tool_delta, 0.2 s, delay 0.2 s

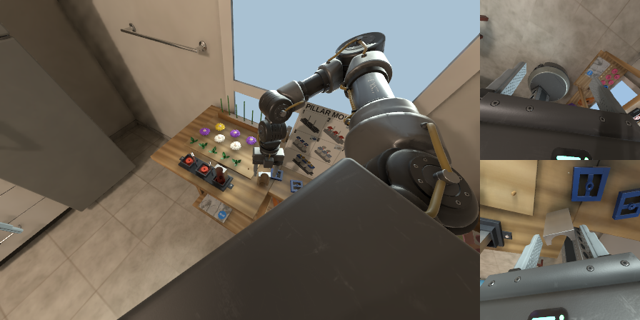R 102 566 345, -1 98 -18, 100 0 -5, 66. L -605 447 40, 0 100 0, 24 0 97, 110. Base. Head -34 54. Camera 650, 0 81 59, 100 0 0

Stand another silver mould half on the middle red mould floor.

R502499510500501500472 L500500500 B500500500
